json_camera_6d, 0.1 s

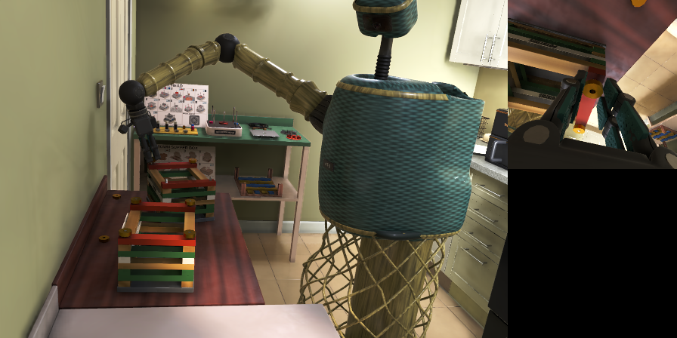R -367 -52 1618, 21 90 39, -36 -29 88, 27. Base. Camera 626, 9 -95 -29
{"arm": {"position": [-0.367, -0.052, 1.618], "rotation": [-0.908, 0.323, -0.267, -0.364, -0.295, 0.883], "gripper": 0.027}, "base": [0.000, 0.000, 0.000]}

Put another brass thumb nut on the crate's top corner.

{"arm": {"position": [-0.367, -0.050, 1.619], "rotation": [-0.908, 0.322, -0.267, -0.364, -0.295, 0.883], "gripper": 0.000}, "base": [0.000, 0.000, 0.000]}
